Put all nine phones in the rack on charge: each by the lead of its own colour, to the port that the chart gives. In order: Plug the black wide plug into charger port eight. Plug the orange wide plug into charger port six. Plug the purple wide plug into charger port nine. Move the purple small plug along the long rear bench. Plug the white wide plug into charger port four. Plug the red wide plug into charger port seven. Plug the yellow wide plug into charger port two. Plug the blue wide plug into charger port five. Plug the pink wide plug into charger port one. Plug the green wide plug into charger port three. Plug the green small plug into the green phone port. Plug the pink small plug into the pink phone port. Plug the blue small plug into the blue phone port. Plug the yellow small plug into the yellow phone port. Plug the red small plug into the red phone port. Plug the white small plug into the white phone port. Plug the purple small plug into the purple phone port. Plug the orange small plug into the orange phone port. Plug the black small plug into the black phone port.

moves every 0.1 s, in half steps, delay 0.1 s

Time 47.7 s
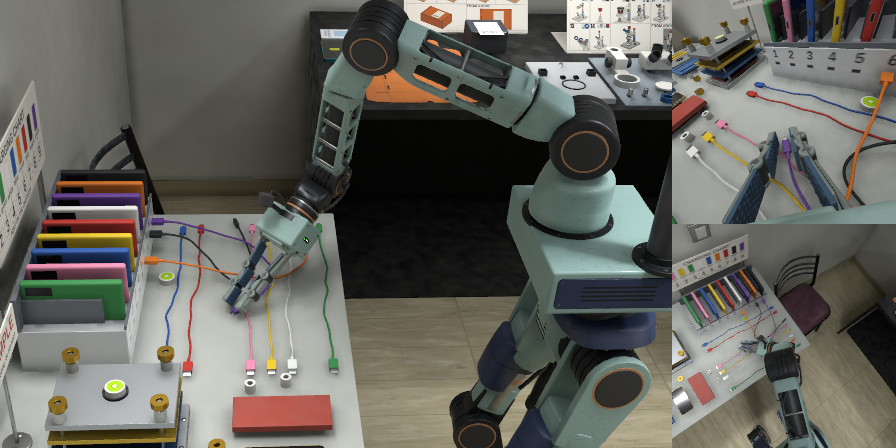C532 R468758589446562443428501569021e523634597

R500510500
R501510502500500500490
R500510500502500499490
R500510500502500499490
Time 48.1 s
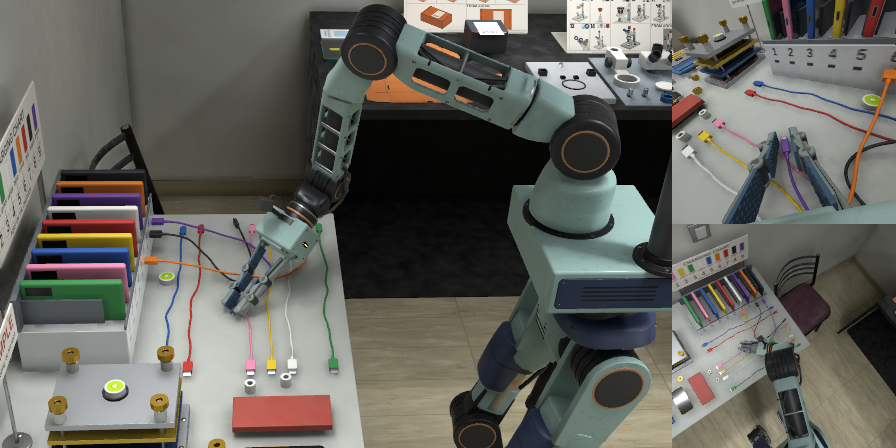C532 R467759589445561442428500569019e522636597

R499508503502502499485
hold
hold
hold
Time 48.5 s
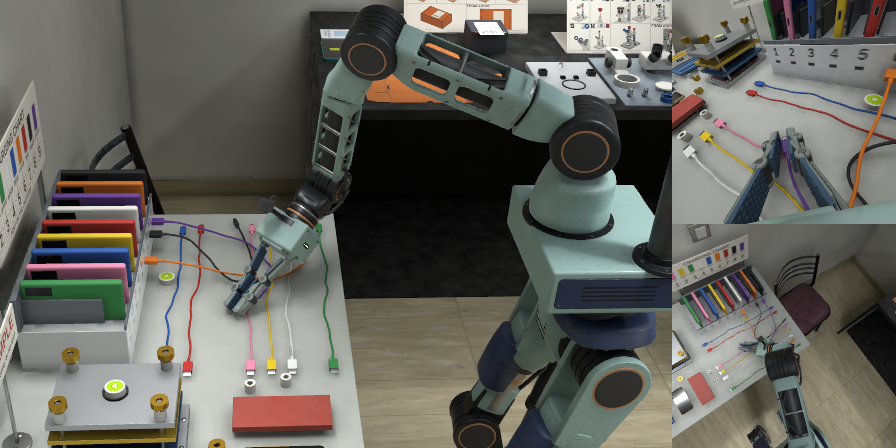C532 R468759588445561442428501569012e522636597

R498508505
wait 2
R503480508502496499500
R508452510502488499500
R516438509502480499500
R522446513500474500500
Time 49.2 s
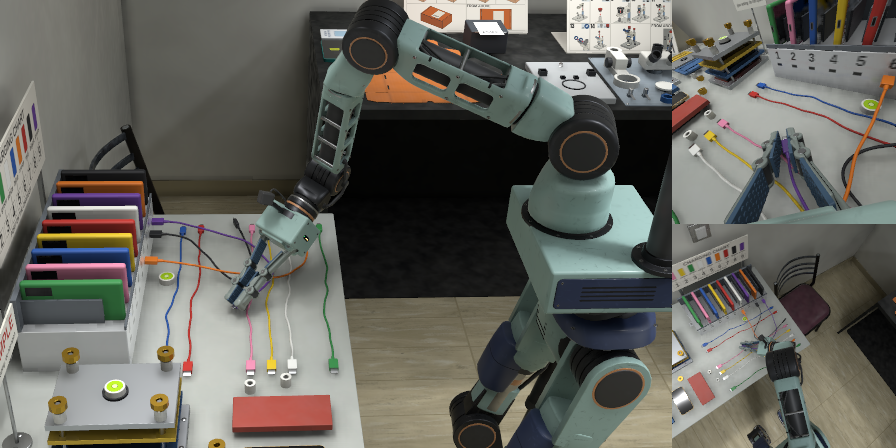C532 R468755590447561441425500567012e524632598

R528458517498468501500
R536470523499464498500e503502514
R543478523499462498500e499510513
R545486524500464500500e498514518
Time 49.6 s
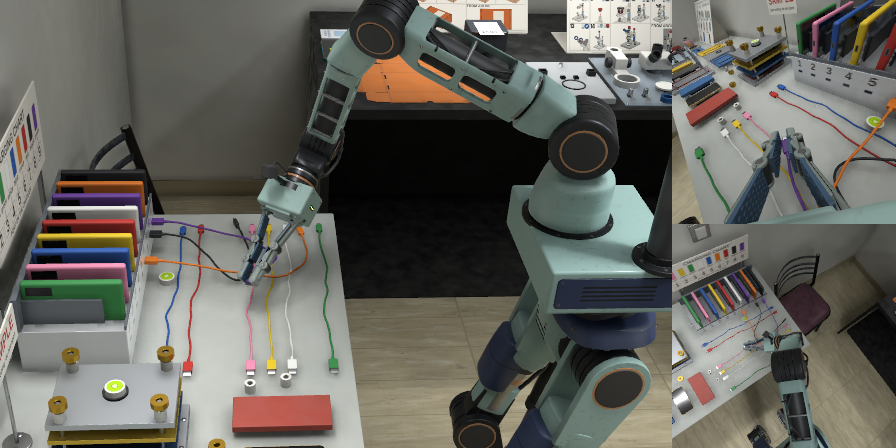C532 R474745593462562431412500548012e526628600

R544494526498464501500e496522523
R545502524497464499500
R545512524499464498500
R543520525500464500500
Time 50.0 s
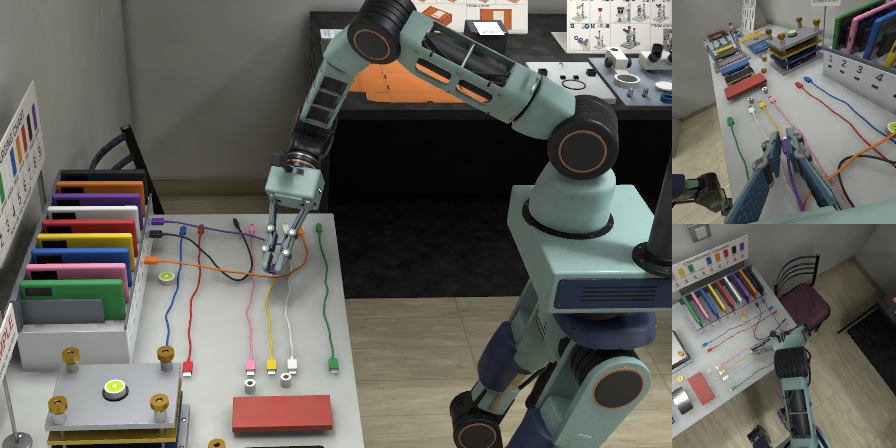C532 R484743599482561423403500523012e525632604

R538526522500464500500
R534532517500468500500
R528536513500474500500
R521538511500478500500
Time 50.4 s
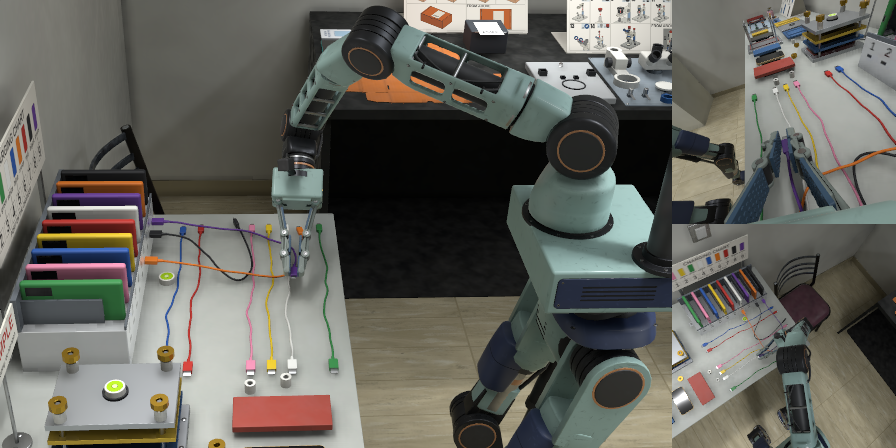C532 R493750604505561421400500494012e523644609

R514536508500484500500
R508532504501492502500
R505528502
R503524501502500499512
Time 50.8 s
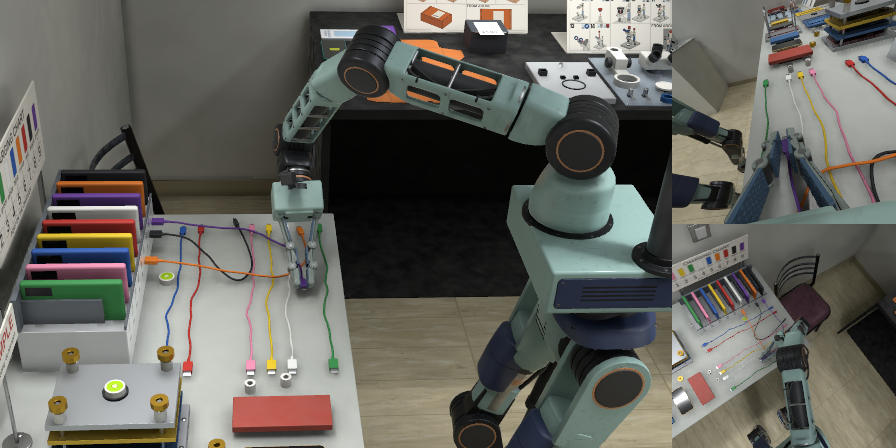C532 R496756605512561422401500484012e522650610

R500514500
R499504498500500500500
R500502500e498504494
R500500500
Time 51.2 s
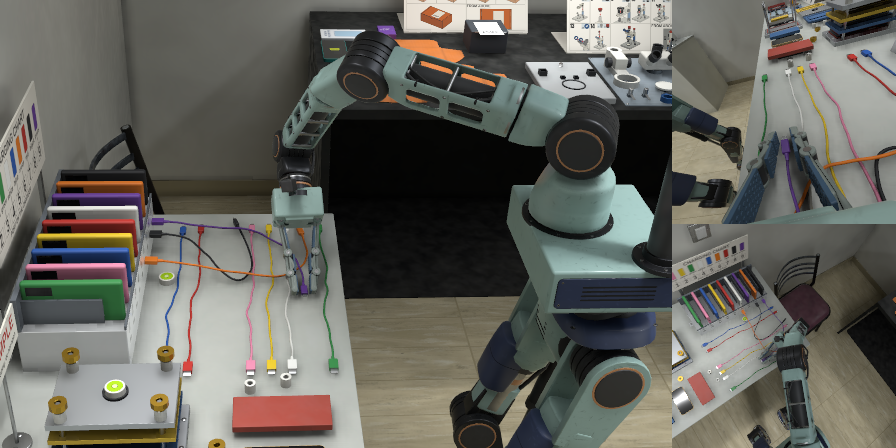C532 R496759605512561422401500484024e522652611

R500484504
R499466509500500500508
R497444516
R497432520
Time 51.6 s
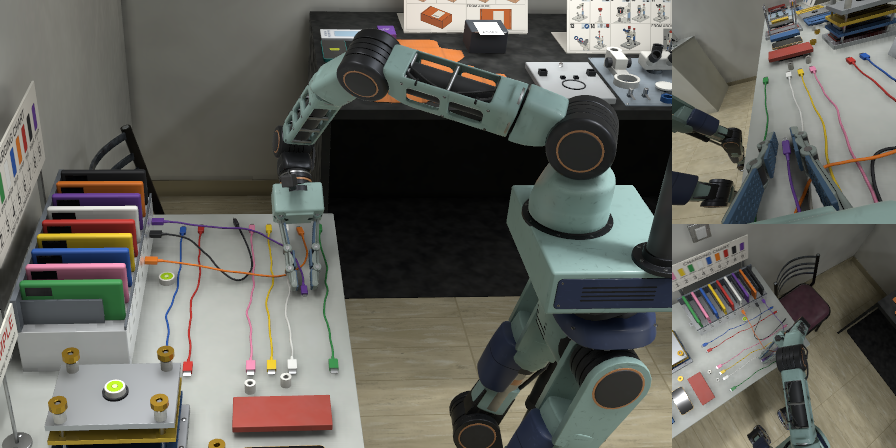C532 R496756606512561422401500484027e522650610

R497452516
hold
R500500500
hold
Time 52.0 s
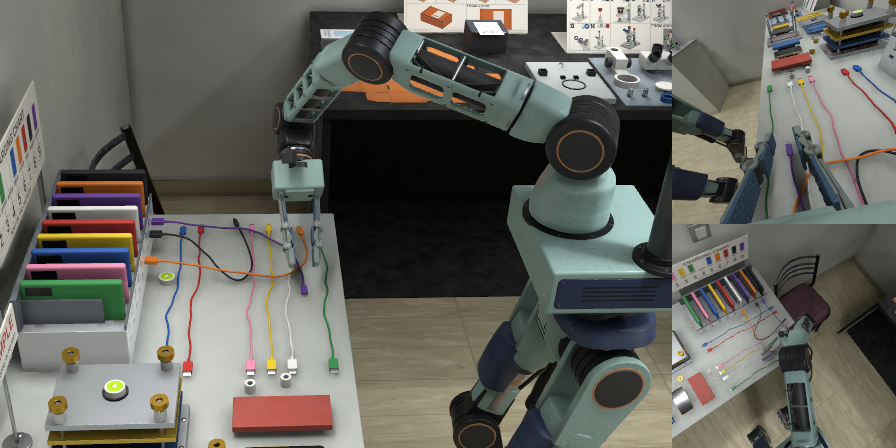C532 R495746609512562422401500484032e524643610

R499498492
R495486457504502500500
R490472416507504502500e497440429
R487468396509504501500e502432414
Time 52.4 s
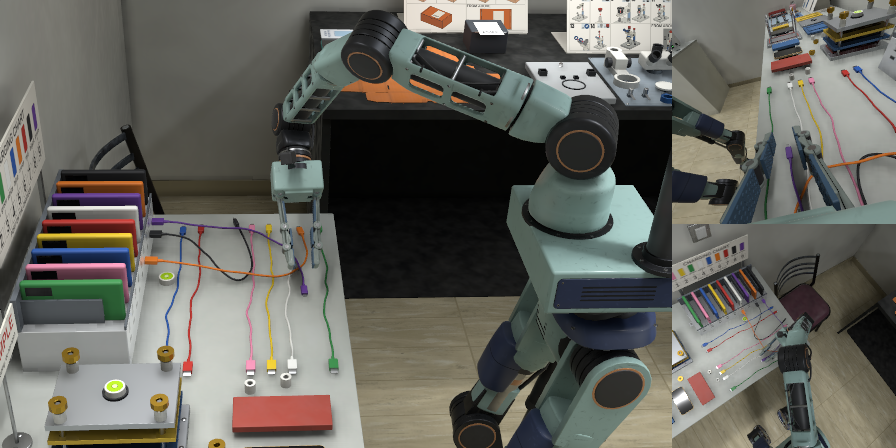C532 R495745605512562422401500485032e524641608

R487474396508504499500e507442421
R487486402506504500500e510454428
R488498411507504502500e509466437
R491518424507502502500e503486450
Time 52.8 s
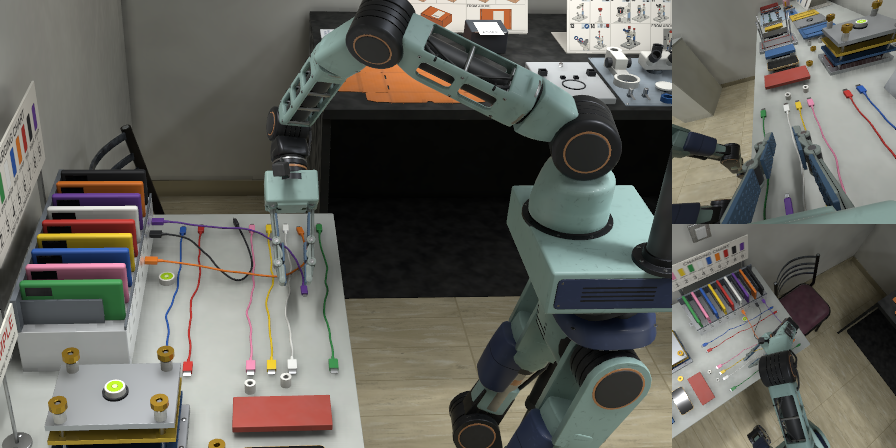C532 R492740581508567427401500489032e525626587

R493530441504502500500e498502465
R496524467
R498508490
hold
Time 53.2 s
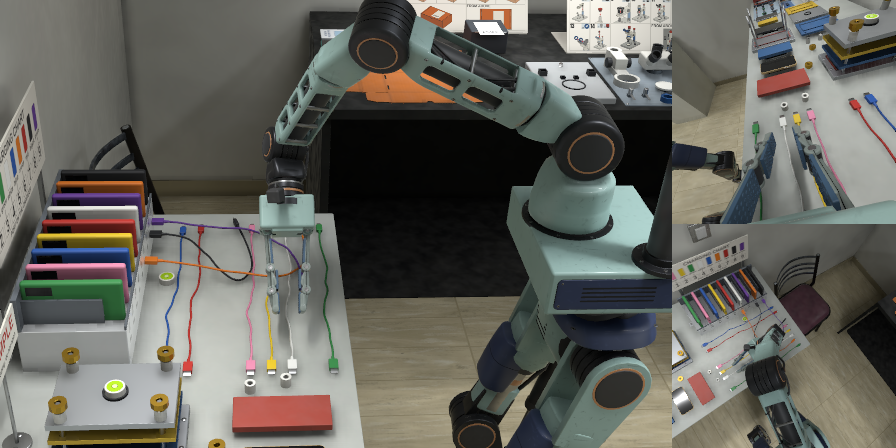C532 R491745570507569428401500490032e525627582

R500500500
R500504496500500500491
R504518471502502499500
R509534443
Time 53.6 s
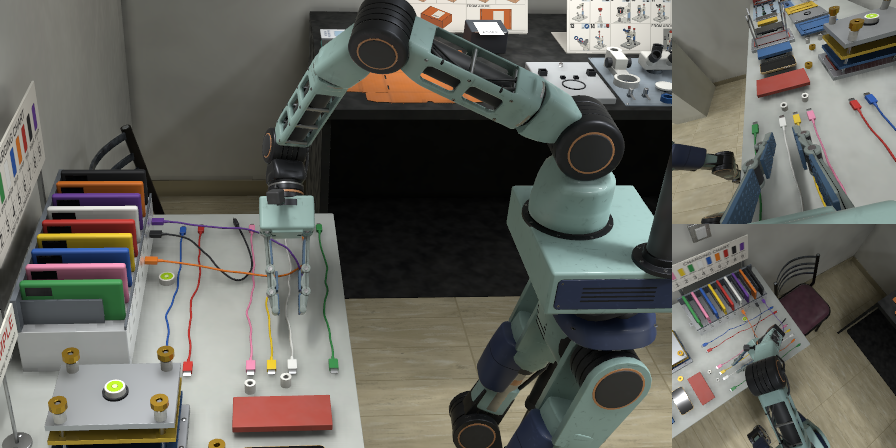C532 R491745570507569428400500490032e525627582

R511542436503502501500
R508542448
R506538464
R502534478
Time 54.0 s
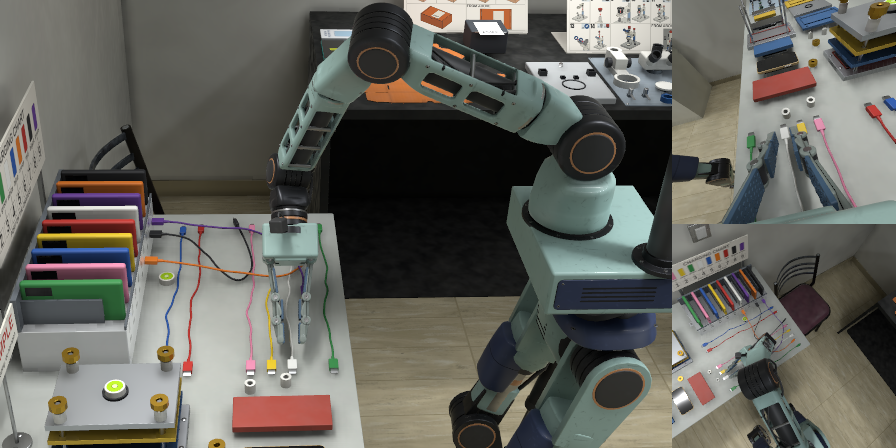C532 R493754557506570429400500491023e523630576

R500526487e492520490
R500520496
hold
hold
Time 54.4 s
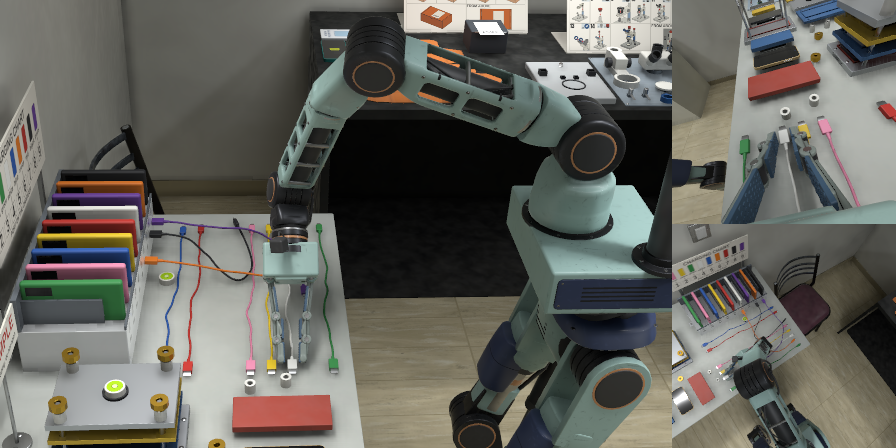C532 R493759555506570429400500491023e522633575

R500504500502502499477
hold
hold
hold
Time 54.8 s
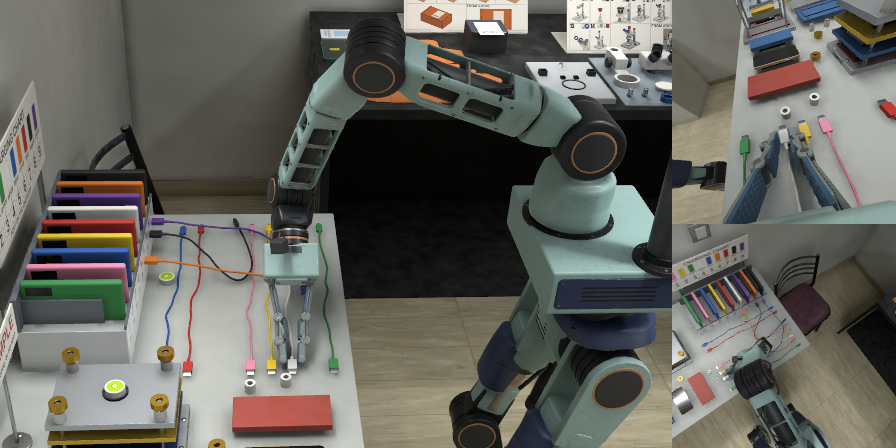C532 R494759555506571429400500492016e522633575

hold
hold
R498458505
R495412510
